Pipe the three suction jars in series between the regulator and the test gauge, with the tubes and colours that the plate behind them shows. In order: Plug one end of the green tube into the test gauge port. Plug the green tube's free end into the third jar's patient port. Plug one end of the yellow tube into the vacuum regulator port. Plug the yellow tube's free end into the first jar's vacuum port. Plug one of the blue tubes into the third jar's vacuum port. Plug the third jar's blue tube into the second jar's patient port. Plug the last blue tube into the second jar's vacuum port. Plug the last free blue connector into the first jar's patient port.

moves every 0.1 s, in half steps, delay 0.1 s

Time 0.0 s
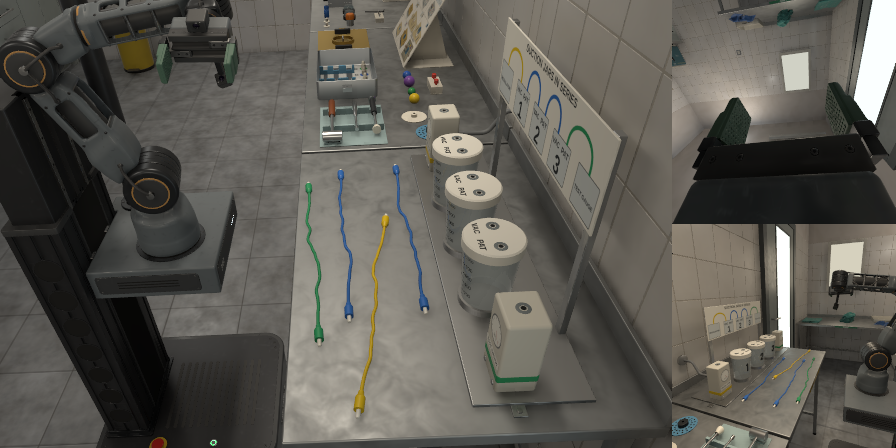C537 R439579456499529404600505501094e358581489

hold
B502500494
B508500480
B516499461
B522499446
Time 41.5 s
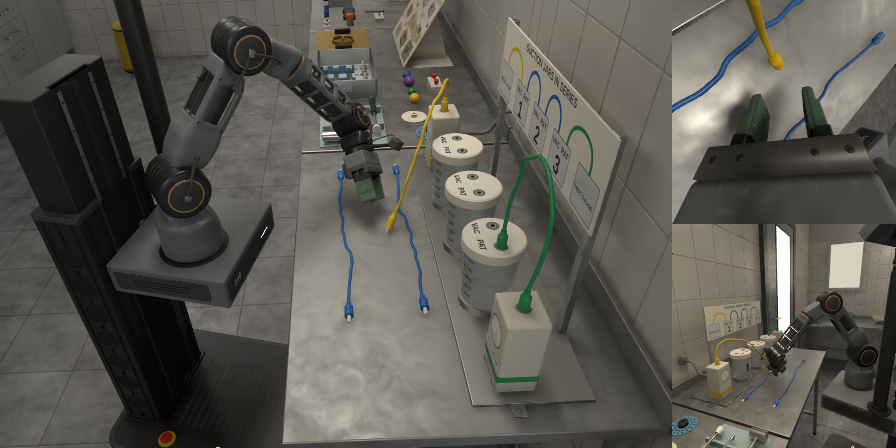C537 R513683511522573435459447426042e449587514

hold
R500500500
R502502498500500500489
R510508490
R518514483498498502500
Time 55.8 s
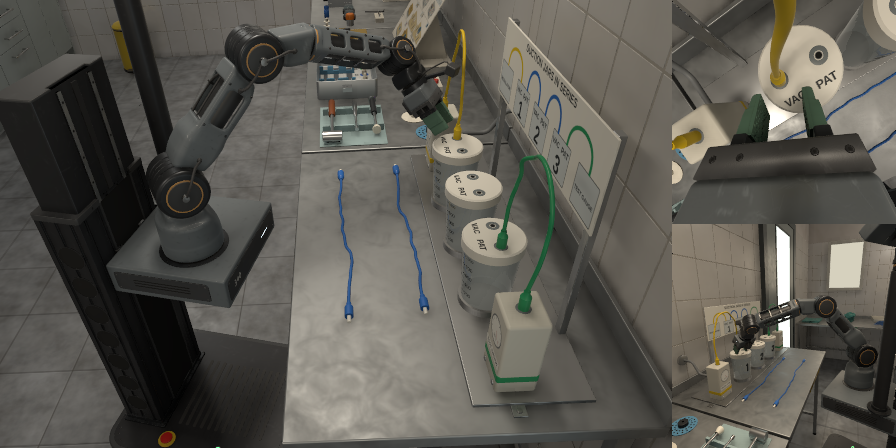C537 R555649536556577471464491407042e454591513

R457508475476478517500
R461512469476478517500
R461512465476478517500
R463514463476478517500
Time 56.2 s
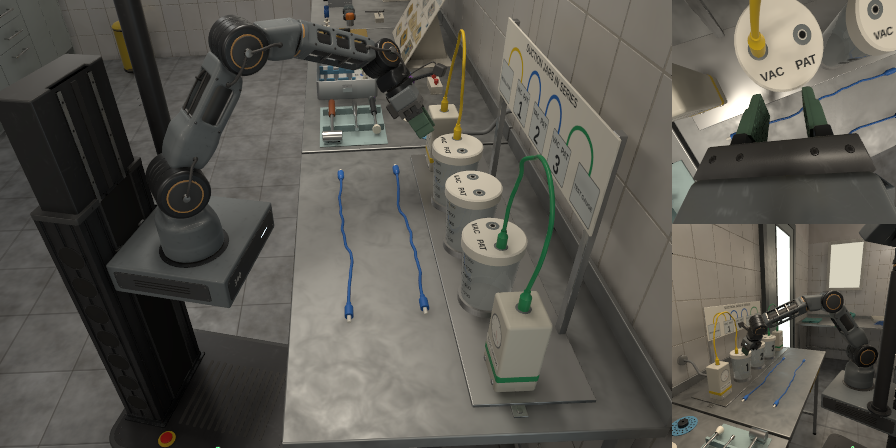C537 R544650531552578466485469406042e446585510

R465514461475480519500
R465516461475480519500
R465516459475480519500
R467516457475478519500
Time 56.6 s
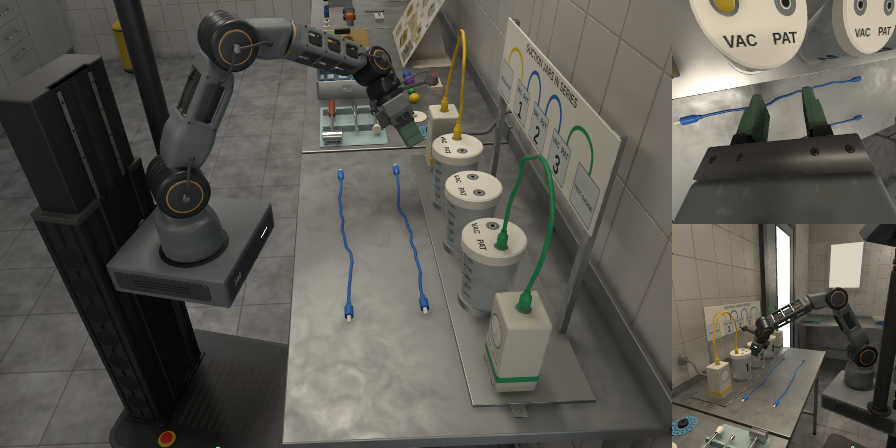C537 R536653522547579460505452412042e442582507

R469516455475480521500
R473516451475480521500
R475516449477480521500
R477518445477482523500
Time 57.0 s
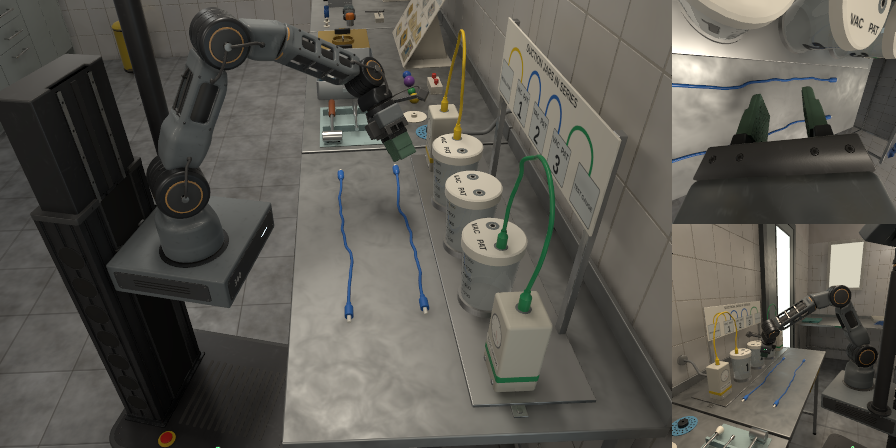C537 R530656514542578454524441423042e441581505

R482516443477482523500
R486518440477484525500
R490516438479484525500
R494518436479484525500
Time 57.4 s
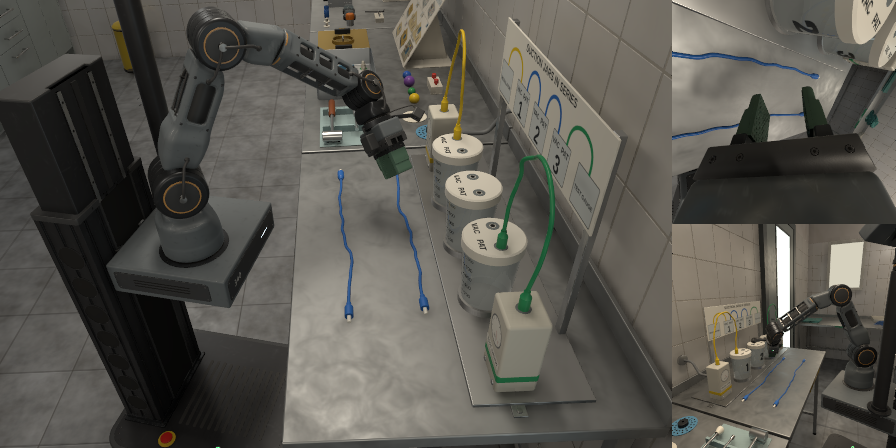C537 R526660502535577446545436438042e440580502

R498516434479484525500
R500516432479484527500
R504516430481484529500
R508516428481484529500
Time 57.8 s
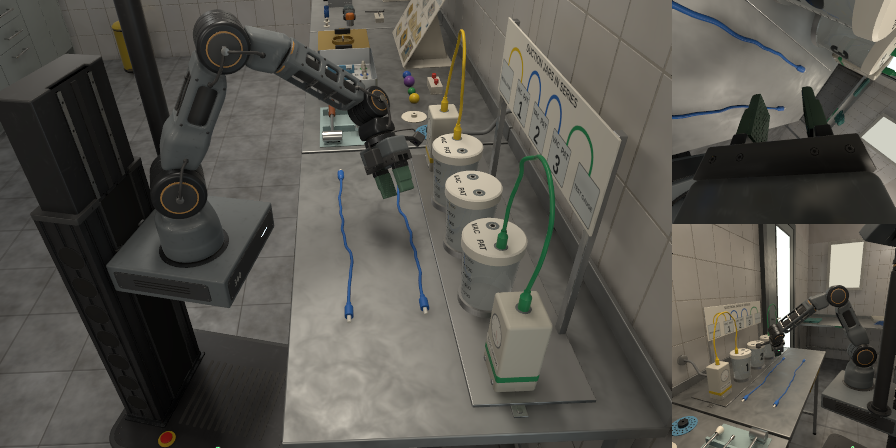C537 R525664488527575439564439454042e443581500

R512516428483484528500
R514514428483484528500
R514514428485486530500
R516516428485484532500
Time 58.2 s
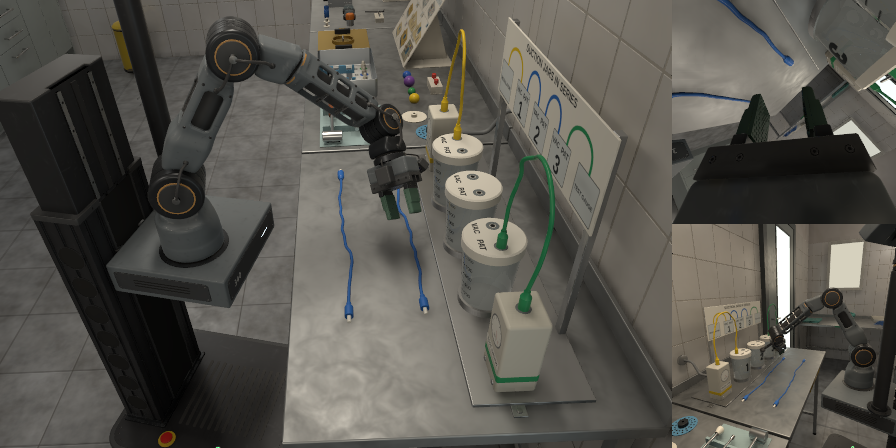C537 R527667472518572433581450469042e449583496

R518518430485484530500
R516518430487484530500
R516520432489484532500
R514526438489484532500
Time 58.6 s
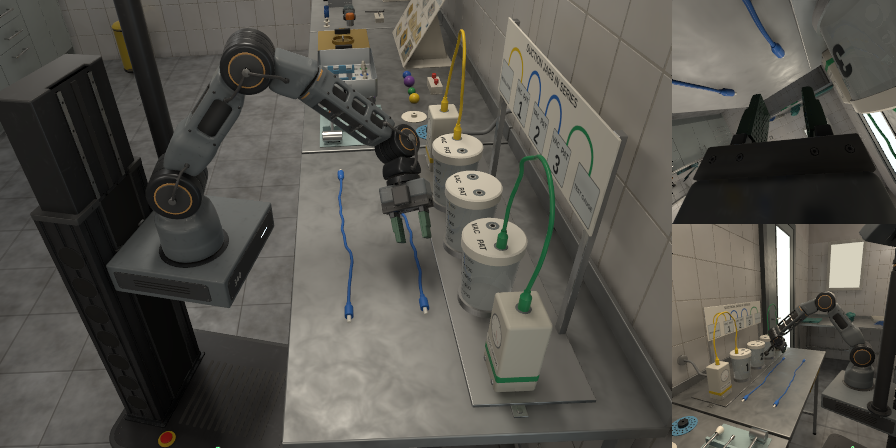C537 R530671455509568427595472485042e458589490

R511530446489484532500
R509530460491484528500
R505528474495486524500
R502522486498490516500
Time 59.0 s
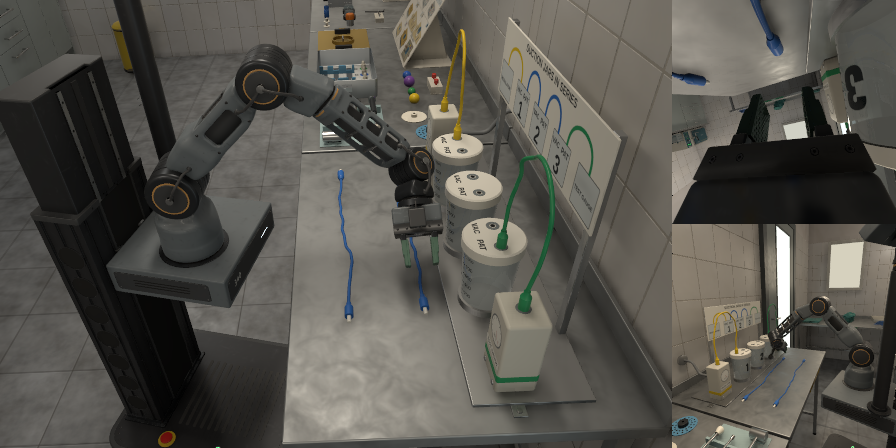C537 R532677445503565424600491497042e463594488

R502514494498494510500
R500508500
hold
R500500500
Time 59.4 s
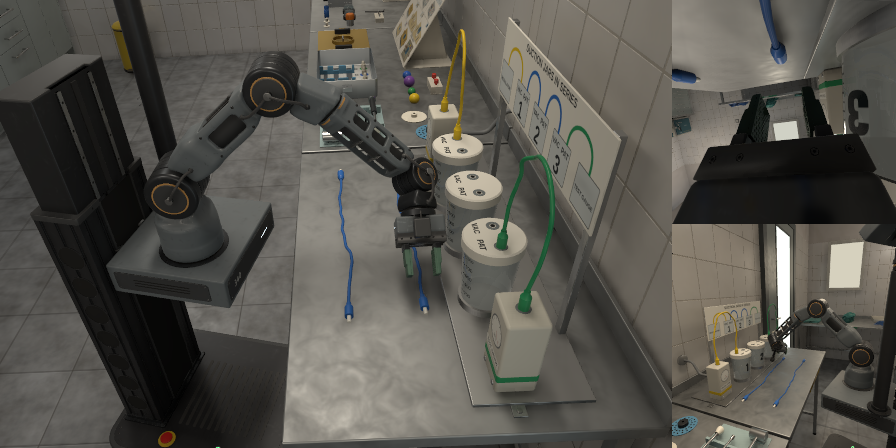C537 R533680444501564423600500502042e466597487

hold
hold
hold
R500512496500500500489
R500526492
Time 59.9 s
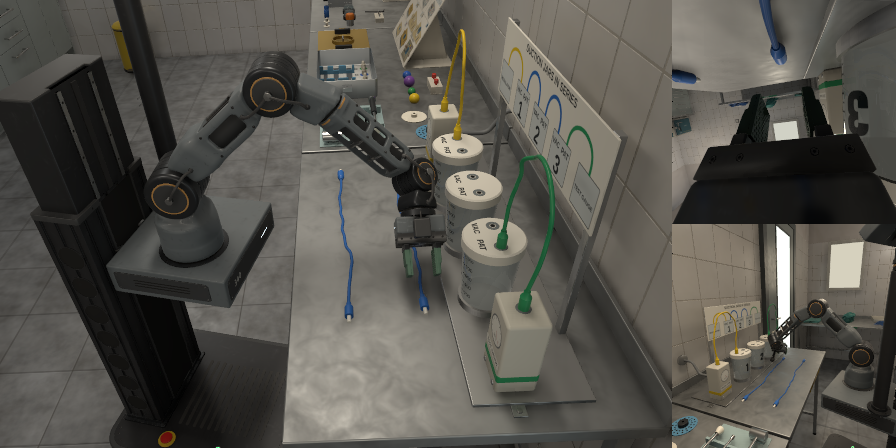C537 R533680443502564423600500502042e466597487

R502540488
R502546488
R500544490
R500534492
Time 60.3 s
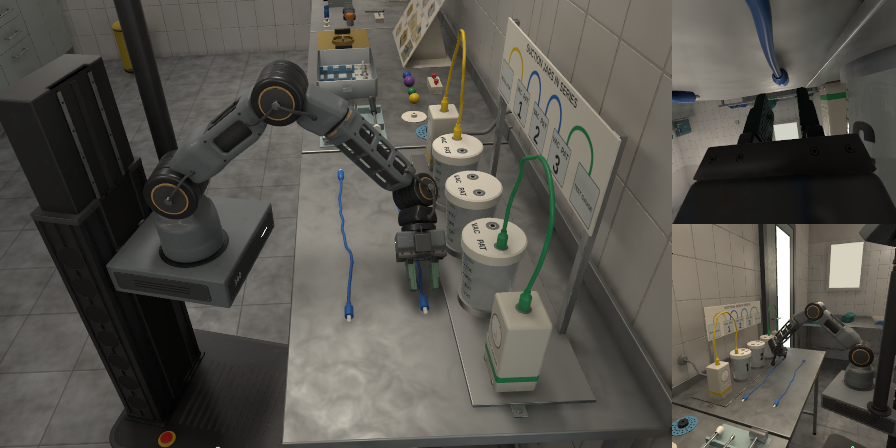C537 R533690441501564423600500502031e470602485

R500524494
R500516496
R500508498
hold
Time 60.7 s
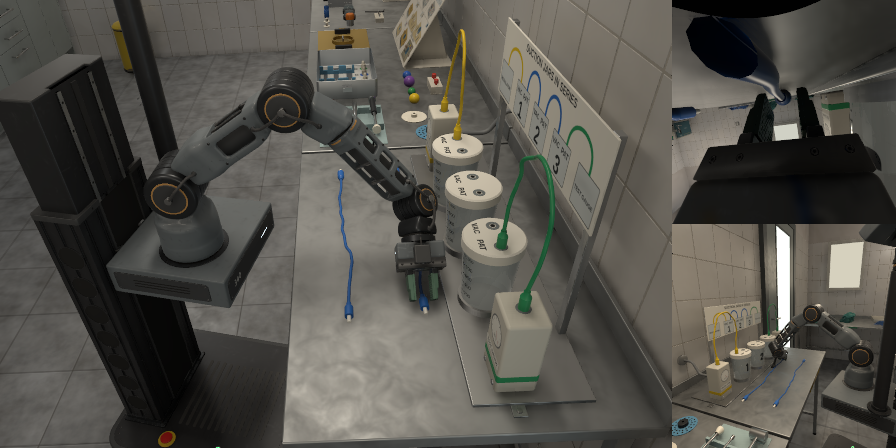C537 R533694440501564423600500502031e471604485

hold
R500502500500500500469
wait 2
R502500500500500500500
hold
